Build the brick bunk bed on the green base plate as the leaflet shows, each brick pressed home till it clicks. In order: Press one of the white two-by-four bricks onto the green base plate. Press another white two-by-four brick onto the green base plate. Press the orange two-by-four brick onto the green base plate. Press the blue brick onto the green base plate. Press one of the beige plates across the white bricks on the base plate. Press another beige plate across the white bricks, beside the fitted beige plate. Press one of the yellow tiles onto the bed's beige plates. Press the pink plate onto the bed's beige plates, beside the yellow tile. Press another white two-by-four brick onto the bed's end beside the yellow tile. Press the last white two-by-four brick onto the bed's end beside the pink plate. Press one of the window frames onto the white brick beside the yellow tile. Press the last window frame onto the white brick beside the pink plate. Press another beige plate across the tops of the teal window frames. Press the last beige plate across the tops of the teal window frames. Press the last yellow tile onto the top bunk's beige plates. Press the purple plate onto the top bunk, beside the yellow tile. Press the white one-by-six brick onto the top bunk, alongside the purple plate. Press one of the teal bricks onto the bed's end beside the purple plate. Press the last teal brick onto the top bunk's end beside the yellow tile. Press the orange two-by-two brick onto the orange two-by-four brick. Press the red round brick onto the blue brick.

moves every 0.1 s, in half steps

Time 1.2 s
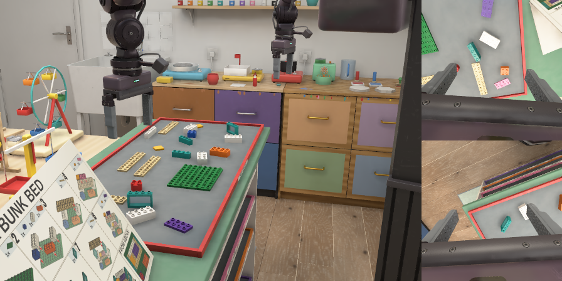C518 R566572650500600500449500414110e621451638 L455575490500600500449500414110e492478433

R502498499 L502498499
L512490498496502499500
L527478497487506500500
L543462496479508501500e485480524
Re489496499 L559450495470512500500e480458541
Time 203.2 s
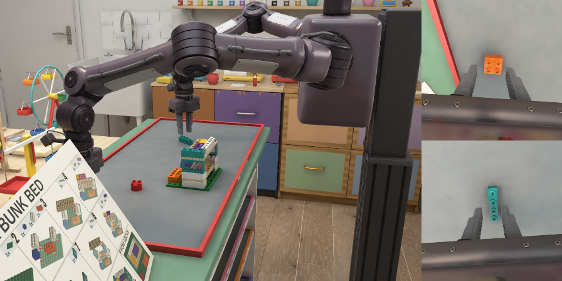C518 R477621634500600500573500568029e542520656 L424621490500600500544500590046e494527472

R504522505500504500500
R506528504500504500500e495534504
R505528503e494532502
R503522501
R502512499
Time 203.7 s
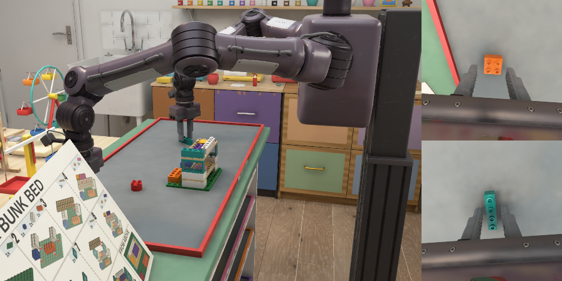C518 R477628635500600500575500566029e541526657 L424621490500600500544500590046e494527472

hold
R502500499
R502498499500500500478 L504498501
hold
hold
hold
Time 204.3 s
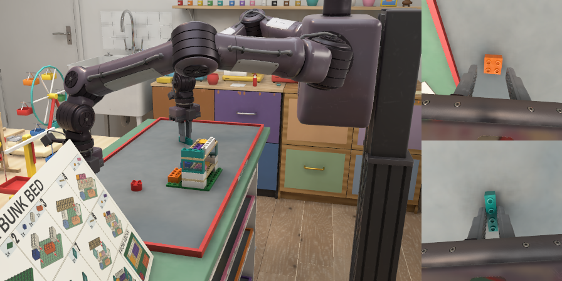C518 R477629635500600500575500566015e541526657 L424621490500600500544500590046e494527472

hold
R503500501
R503498501
R503486501
R504474499
R506464492501498502500
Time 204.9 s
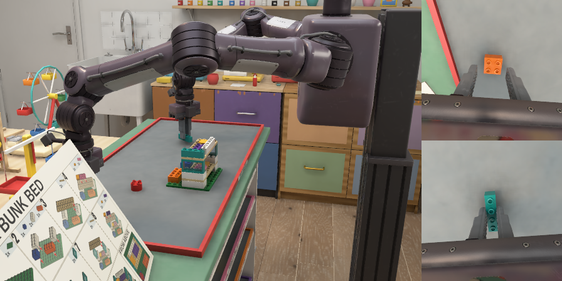C518 R477625635500600500575500566014e541525657 L424621490500600500544500590046e494527472

R509460482500496500500
R512458468500492500500
R516458452500488500500
R519456439500484500500
R524458428499482498500
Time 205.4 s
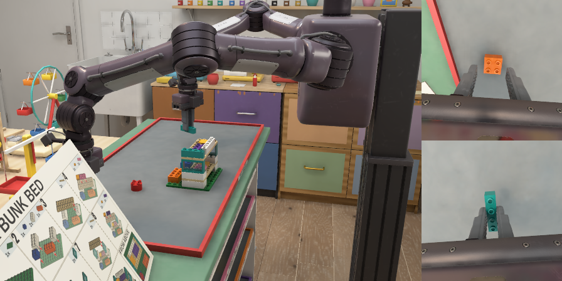C518 R481614622499600500567500574014e543519657 L424621490500600500544500590046e494527472

R523462425499480498500
R523464425500480500500e483476474
R526464426498482501500e485476474
R526466426498480501500e483472468
R524470427499480498500e483462462
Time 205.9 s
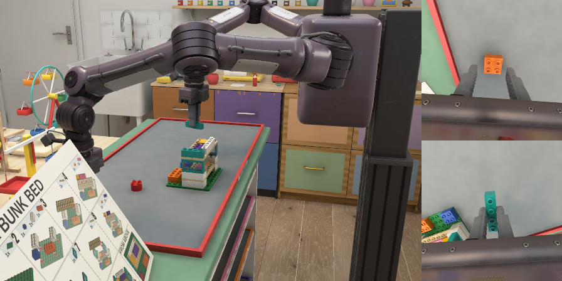C518 R487604601500600500551500586014e540512651 L424621490500600500544500590046e494527472

R524474427499482498500e480470458
R526478426500482500500
R524482427500480500500
R524486427498480501500
R524492428498482501500
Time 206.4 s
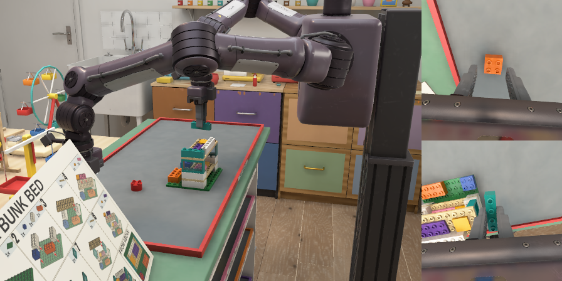C518 R493599580500600500535500594014e534506640 L424621490500600500544500590046e494527472

R523498437500484500500
R519504449500486500500
R514512466500490500500
R507516478498494501500
R506510492
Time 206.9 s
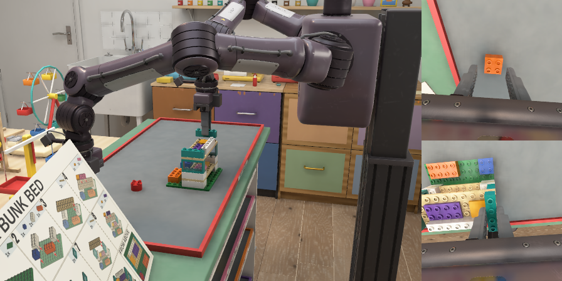C518 R497602569500600500525500597014e529507632 L424621490500600500544500590046e494527472

R504502499
hold
hold
R503502503
R504508505
hold
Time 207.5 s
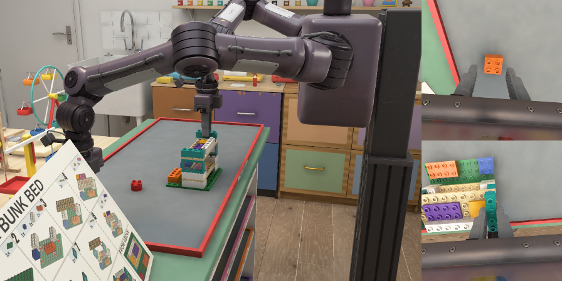C518 R497603569500600500525500597014e529508632 L424621490500600500544500590046e494527472

R503504503
R503502501
R502502499
R502504499
R504504501
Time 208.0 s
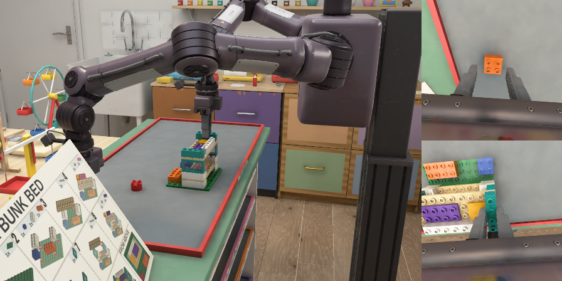C518 R497604569500600500526500597014e529509632 L424621490500600500544500590046e494527472

R504508501e498500494
R504514501
R504518501
R504520501
R504522501500500500500
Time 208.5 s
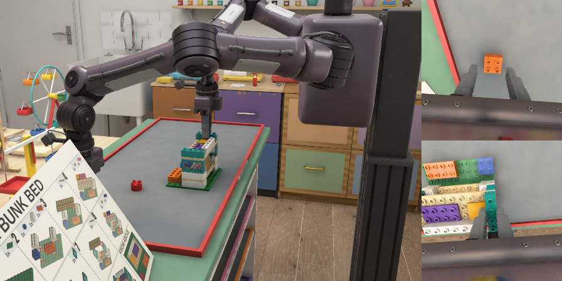C518 R497604569500600500526500597014e529508631 L424621490500600500544500590046e494527473

hold
hold
R504510501
R504500501
R504494501
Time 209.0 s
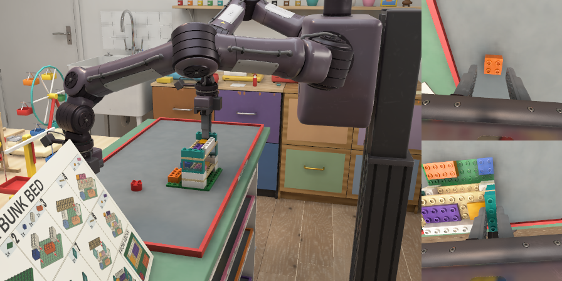C518 R497604569500600500526500597014e529508631 L424622490500600500544500590046e494527473

R504490501
hold
hold
hold
hold
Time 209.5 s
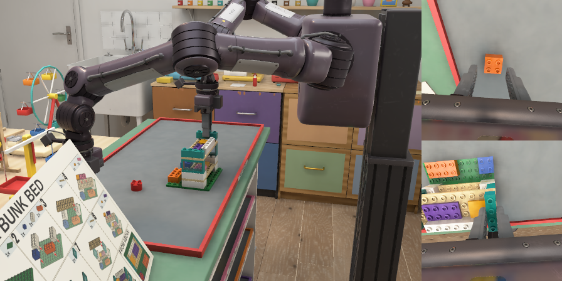C518 R497603569500600500526500597014e529507632 L424621490500600500544500590046e494527472

hold
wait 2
R503500503
R501502504
hold
R502502499
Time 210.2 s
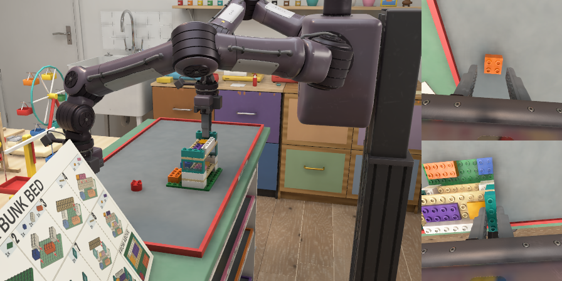C518 R497603570500600500526500597014e529508632 L424621490500600500544500590046e494527472

hold
R502502499
R503502501
R503502501
hold
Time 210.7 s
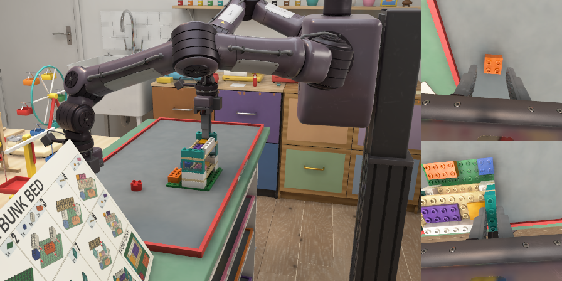C518 R497604569500600500526500597014e529508632 L424621490500600500544500590046e494527472

hold
R502500499
R504500499
R504500501
hold
R503500503
R503506503
R503512501
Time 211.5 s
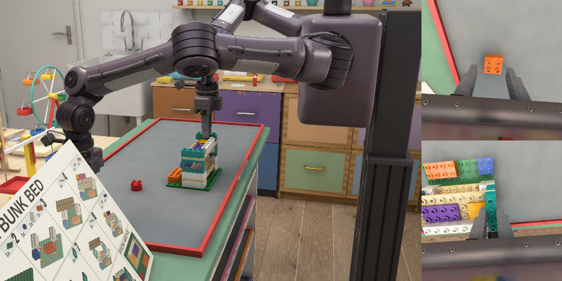C518 R497604569500600500526500597014e529508632 L424621490500600500544500590046e494527472

R503518501
R503520501
R503522501
hold
hold
R503510501
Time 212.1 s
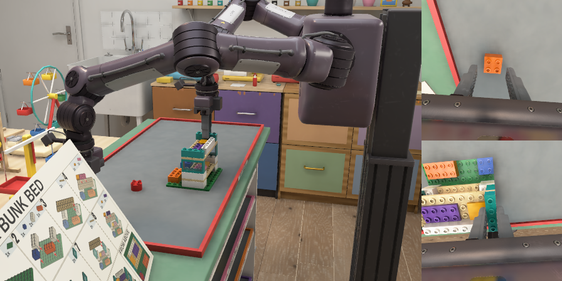C518 R497604569500600500526500597014e529508631 L424621490500600500544500590046e494527473

R503500501
R503494501
R504490501
hold
hold
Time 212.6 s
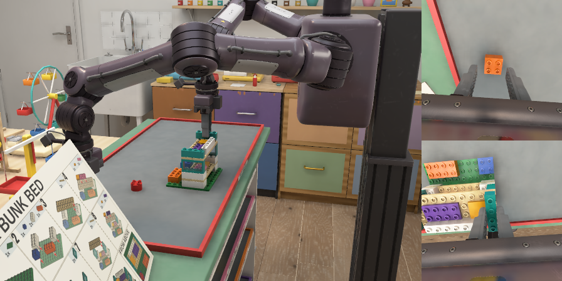C518 R497603569500600500526500597014e529508632 L424621490500600500544500590046e494527472

R501498502
hold
hold
hold
hold
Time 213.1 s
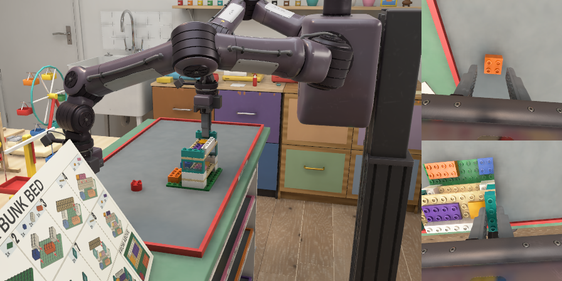C518 R497603569500600500526500597014e529508632 L424621490500600500544500590046e494527472

R505500503
R505502503500502500500
R503502501
R502502499
R502502499
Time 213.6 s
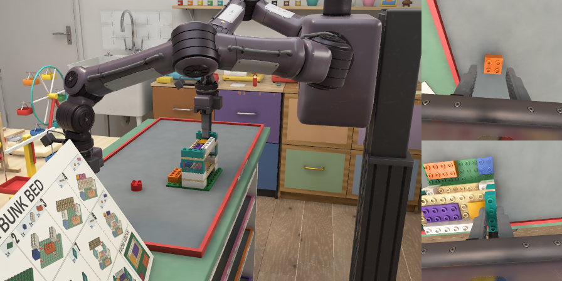C518 R497604569500600500527500596014e529508632 L424621490500600500544500590046e494527472

R503502501
R503504501
hold
R501504502
hold
R502504499
R504504501
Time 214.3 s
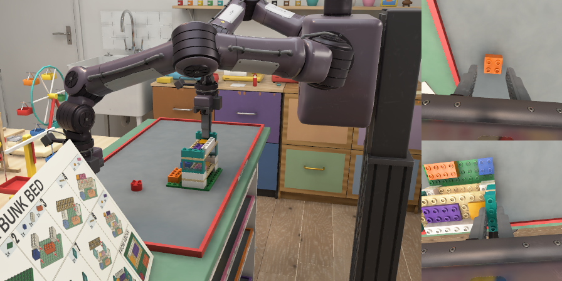C518 R497604569500600500527500596014e529508631 L424621490500600500544500590046e494527472

R506504500
R507504502
R506504504
R505510503
R505516503
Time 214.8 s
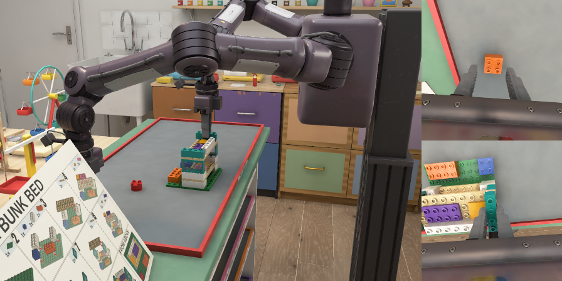C518 R497604569499600499527501596014e529508632 L424621490500600500544500590046e494527472

R505522503
R505524503
hold
hold
R505524503
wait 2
R505514503
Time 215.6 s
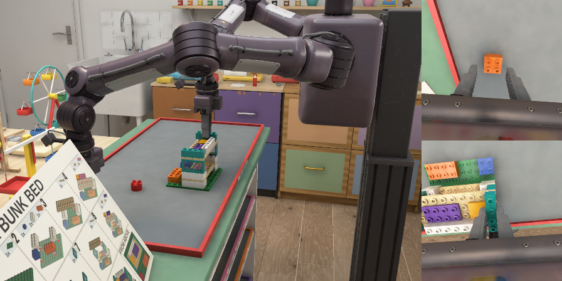C518 R497604569499600499527501596014e529509632 L424621490500600500544500590046e494527473

R505504503
R505498503
R505494503
R504494501
hold
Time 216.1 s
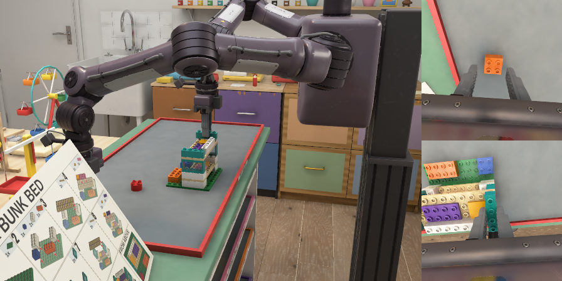C518 R497603569500600500527500596014e529508632 L424621490500600500544500590046e494527472

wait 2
R503500501
hold
R505502503
hold
R503502501
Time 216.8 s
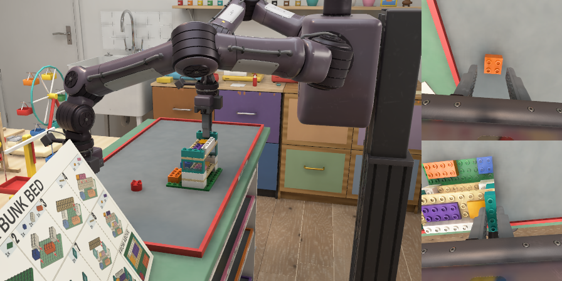C518 R497603569500600500527500596014e529508632 L424621490500600500544500590046e494527472

R500504500
hold
R503502501
hold
R503500501
R502500499
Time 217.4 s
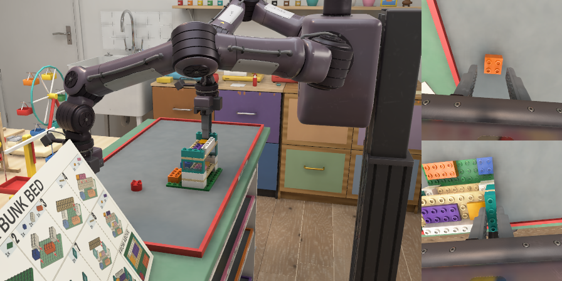C518 R497604569500600500526500596014e529509632 L424621490500600500544500590046e494527472

hold
R504500499
R506500500
hold
R503500503
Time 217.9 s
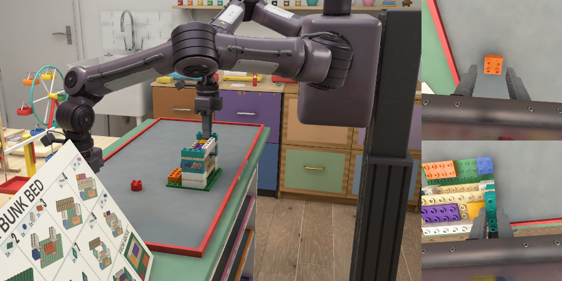C518 R498604569500600500526500596014e529509632 L424621490500600500544500590046e494527472

R501506502
R501512502e496502493
R501514502
R501514502
R501514502
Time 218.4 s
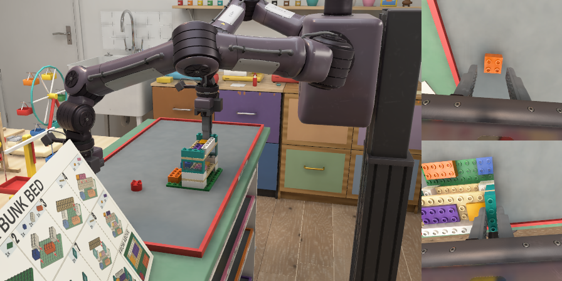C518 R498605569500600500526500596014e529508631 L424621490500600500544500590046e494527473

hold
hold
R501508502 L503510503
R503502501 L506522504500498500500
L503526503e496526506
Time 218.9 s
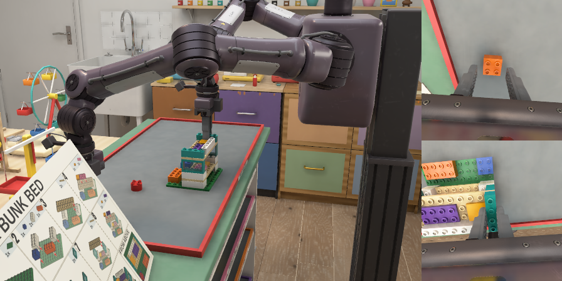C518 R497605569500600500526500596014e529508631 L425624490500600500544500590046e494528473

L503522501e496526512
L504518501e495522510
L503510501e496518508
L504506501e496512508
Le496506508
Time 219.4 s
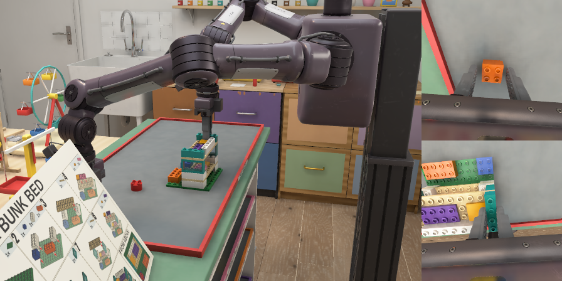C518 R497605569500600500526500596014e529508631 L424629490500600500543500590046e493533473

hold
R501502502500500500510 L504498501500500500475
R501502502500500500509
hold
hold
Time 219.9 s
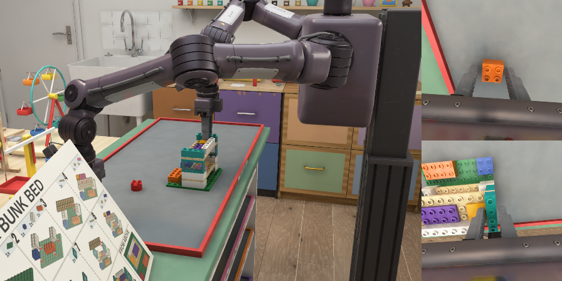C518 R497605569500600500526500596024e529509631 L424629490500600500543500590039e493533473

R503498501
hold
R504494501 L504494501
R503470501 L505484503
R503446503 L505474503
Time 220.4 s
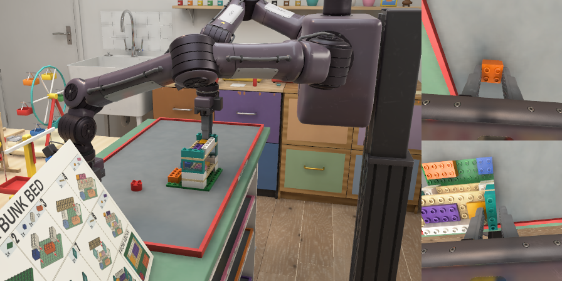C518 R497603569500600500526500596023e529507632 L424628490500600500543500590031e493532472

R504448511 L511462507
R507462521500500500521e521472512 L518458515500498500500
R510478541e527476525 L529456528499496498500
R514488559 L541458539497496499500
R517498575 L552464552498496501500
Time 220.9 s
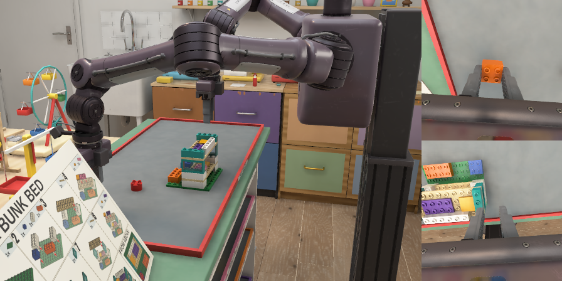C518 R499594578500600500526500596023e537501639 L430617496500600500541500591031e496525468

R519508587 L558472559500494500500
R520514590 L559480562502494499500
R520518590 L559486562501494497500e501486504
R520522590 L561490562499494498500e499482511
R520524590 L561494562500494500500e498490511
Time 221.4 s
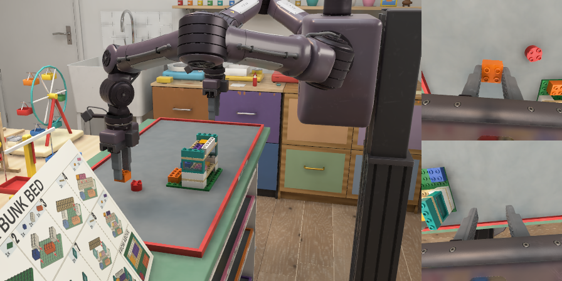C518 R503598602500600500526500596044e550505656 L445612513500600500536500593031e498521465

R520524590 L560500560500494500500e494498515
R519524588 L559502560500494500500e493496522
R516524577 L559504562500494500500e491488530
R513522563 L559506560502494499500e491490535
R510518543 L558510559502494499500
